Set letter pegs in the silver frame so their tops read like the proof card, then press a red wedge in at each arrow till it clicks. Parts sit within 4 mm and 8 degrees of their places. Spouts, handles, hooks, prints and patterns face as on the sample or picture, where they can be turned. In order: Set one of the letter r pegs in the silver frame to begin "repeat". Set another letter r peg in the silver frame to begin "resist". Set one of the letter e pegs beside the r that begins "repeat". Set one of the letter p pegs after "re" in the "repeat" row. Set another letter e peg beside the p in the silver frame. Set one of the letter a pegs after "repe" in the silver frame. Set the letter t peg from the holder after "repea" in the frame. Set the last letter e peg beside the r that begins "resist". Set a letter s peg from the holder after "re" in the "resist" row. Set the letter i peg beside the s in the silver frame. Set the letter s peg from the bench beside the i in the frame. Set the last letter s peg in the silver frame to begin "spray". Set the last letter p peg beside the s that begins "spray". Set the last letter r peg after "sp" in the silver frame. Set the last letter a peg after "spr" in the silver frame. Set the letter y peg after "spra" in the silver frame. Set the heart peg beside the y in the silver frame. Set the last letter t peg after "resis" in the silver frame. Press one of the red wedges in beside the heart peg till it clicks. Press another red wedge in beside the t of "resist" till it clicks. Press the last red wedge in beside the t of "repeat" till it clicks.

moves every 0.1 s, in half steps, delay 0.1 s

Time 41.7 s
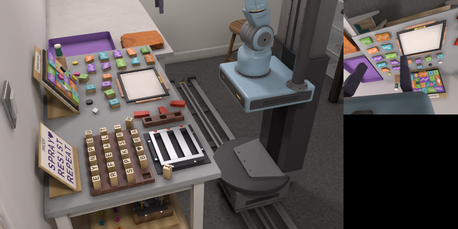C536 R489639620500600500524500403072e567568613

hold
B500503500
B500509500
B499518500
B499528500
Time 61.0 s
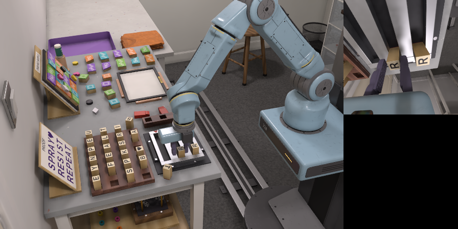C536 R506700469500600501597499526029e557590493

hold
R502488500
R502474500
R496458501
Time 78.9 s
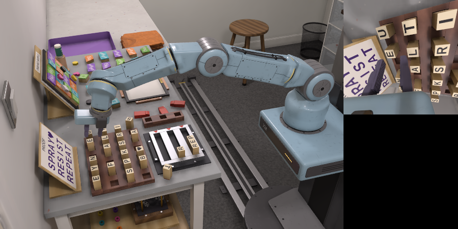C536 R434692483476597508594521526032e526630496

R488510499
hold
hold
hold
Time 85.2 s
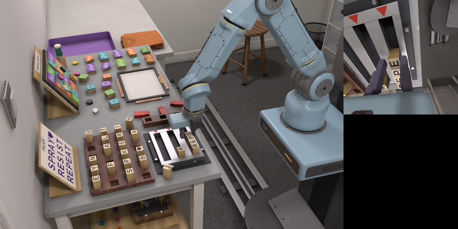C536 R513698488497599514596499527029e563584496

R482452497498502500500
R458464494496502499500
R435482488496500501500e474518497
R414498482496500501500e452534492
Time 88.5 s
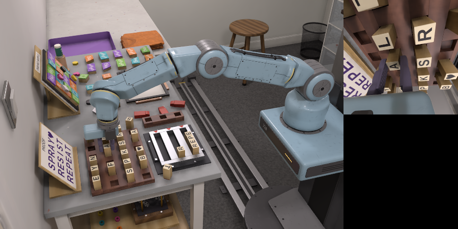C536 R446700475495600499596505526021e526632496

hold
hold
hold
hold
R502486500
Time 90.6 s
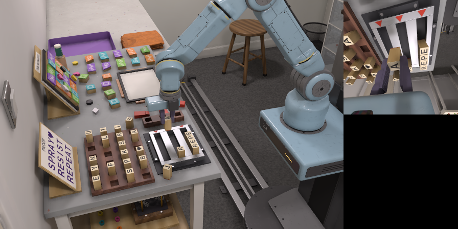C536 R499685491498600499596502527020e561583507

R552514515
R527514509
hold
R502502500
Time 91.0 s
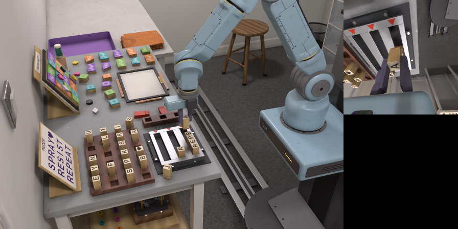C536 R511688494500600500596500527020e567579509

hold
hold
R500508500
R500518498499500498500
R500532498
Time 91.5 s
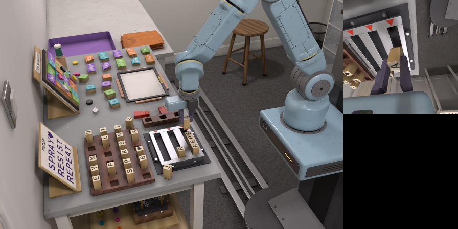C536 R511688494500600500596500527020e567580509

R500540500
R502538500
R500534500
R501524496
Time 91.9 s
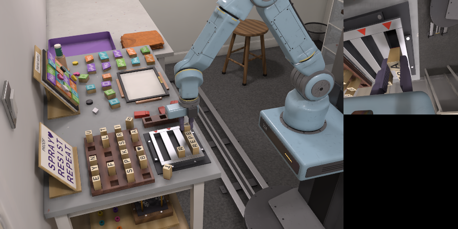C536 R512696494501600499596499527020e562583508

R504514493500500500510
R503504495500500500508
hold
hold
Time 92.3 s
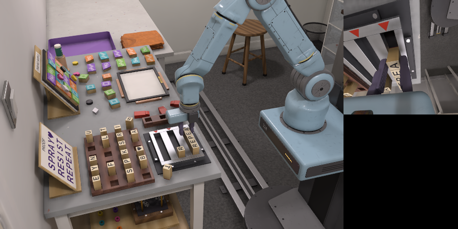C536 R512700493501600499596499527029e560584507

hold
hold
R502488500
R502474500
R493458502
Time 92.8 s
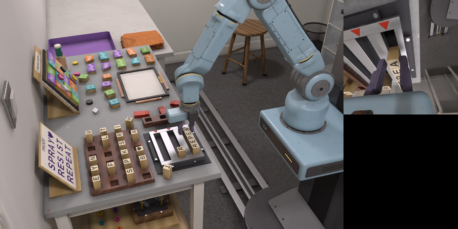C536 R512698493501600499596499527029e561584507

R479452503
R454466503500502502500
R427484502
R408498505500500502500e450536495
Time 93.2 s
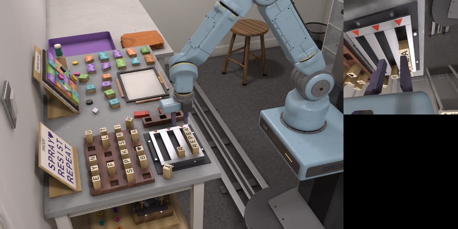C536 R505690494500600499597500526029e563582509

R393500506e441546495
R393502506500500502500e439552497
R389504507499500504500
R389504507
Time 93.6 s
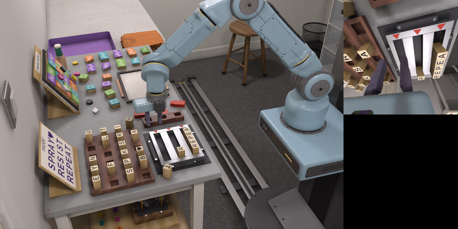C536 R482690495499600499596501526029e551591508

R391502505501500504500
R396502504
R402502506
R410506506499502504500
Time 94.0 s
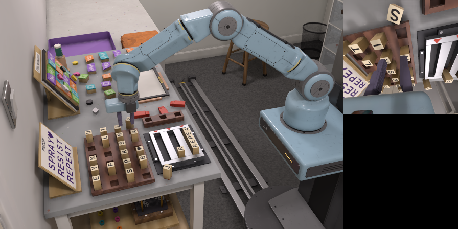C536 R459690496497600499596503526029e537607508

R423506503
R437504503
R454510503
R471514501
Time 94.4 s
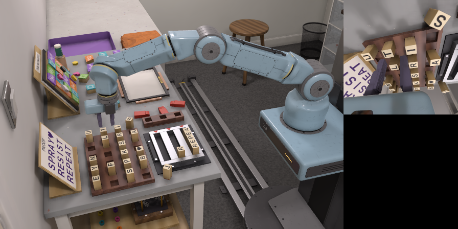C536 R443691497496600499597504525029e526626508

R487508501
hold
R500498500
hold
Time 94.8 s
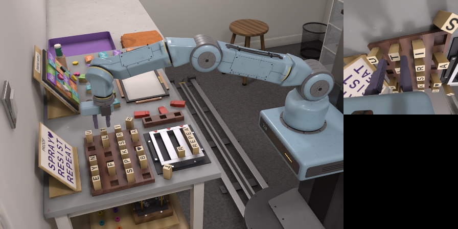C536 R441693497495600499597505525029e523633507

R500502498
R500506498500498502500
R499512498501498502500
R499522498
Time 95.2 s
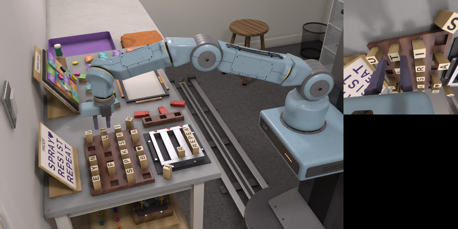C536 R441694497495600499596506526029e524632507

R499528498
R498524500
R498516501
hold
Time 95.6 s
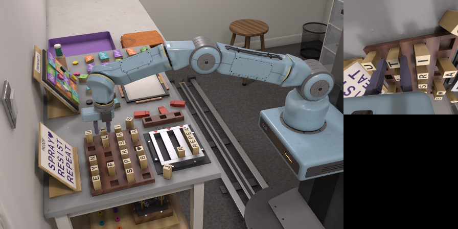C536 R440699497495600499596505526029e523634507

R500502500
R500500500500500500472
hold
R500500500
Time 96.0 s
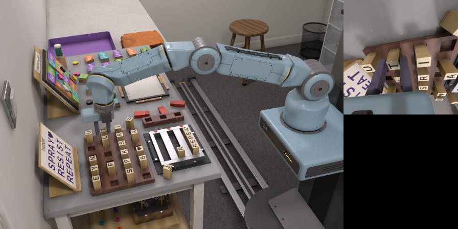C536 R440699497495600499596505526022e523635507

hold
hold
hold
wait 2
R500488500
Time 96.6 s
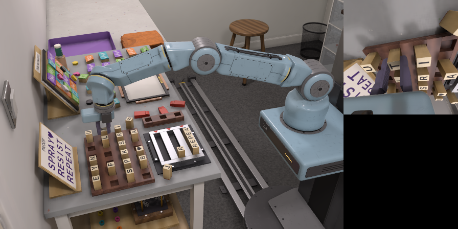C536 R440699497495600499596505526020e523635507

R502474500
R502454500
R504440499
R516438500
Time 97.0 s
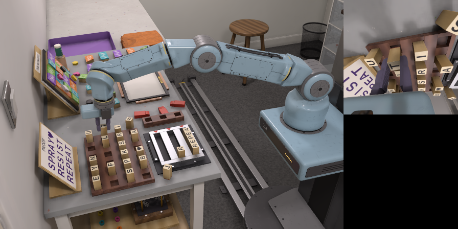C536 R440694497494600499596506526020e523632507

R532450502
R549472502500500498500
R561490503
R574498502500500498500
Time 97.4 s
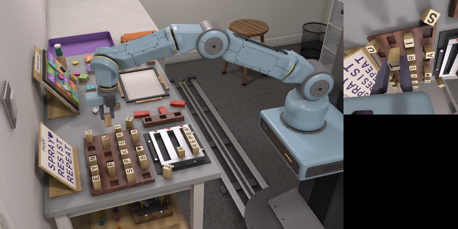C536 R447684497495600499596505526020e529619508

R583500505500500498500
R594502503501500496500
R600504505
R602504503
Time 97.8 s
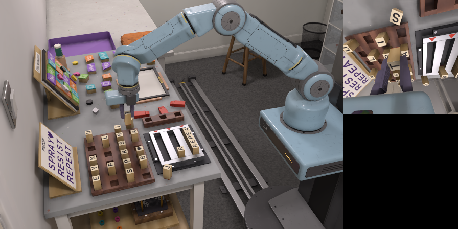C536 R465684498496600500596504526020e541601509

R604504504500500498500e563440497
R604504504501500496500
R602504503
R600504505501500496500
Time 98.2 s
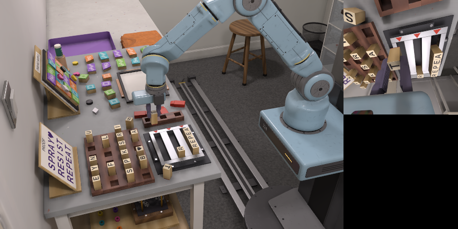C536 R487685499497600500596502526020e555588510

R590506504
R574510502
R549514502500500498500
R525514500
